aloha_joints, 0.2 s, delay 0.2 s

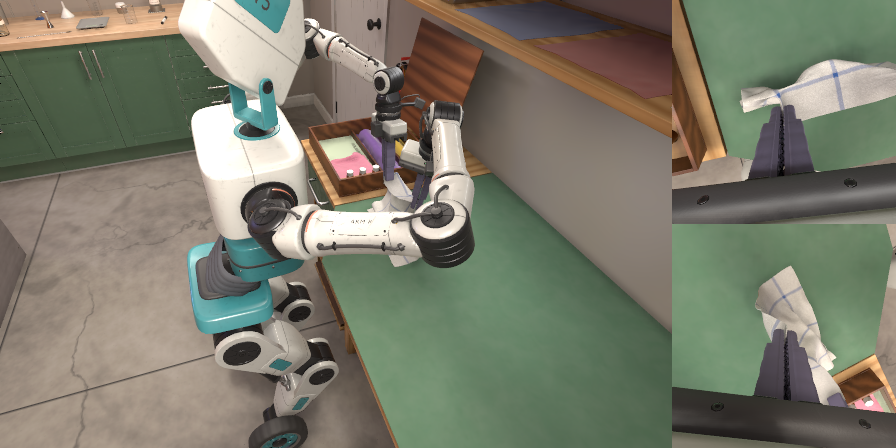R joints 113 44 -93 107 -66 88 17, 418 -137 186, 0 19 -98, -72 68 13, 2. L joints 123 24 -110 100 123 -71 66, 422 33 161, -1 -19 -98, -3 -98 19, 3. Torso joints 278. Base. Camera -36 -818 812, 25 71 -66, 94 -34 -1
[2.145, 0.420, -1.918, 1.746, 2.155, -1.238, 1.144, 0.02, 1.976, 0.771, -1.629, 1.864, -1.144, 1.528, 0.304, 0.02, 0.278, 0.000, 0.000, 0.000]

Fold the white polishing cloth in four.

[2.083, 0.369, -1.953, 1.597, 2.143, -1.234, 1.041, 0.01, 1.916, 0.718, -1.660, 1.729, -1.198, 1.501, 0.209, 0.01, 0.277, 0.000, 0.000, 0.000]
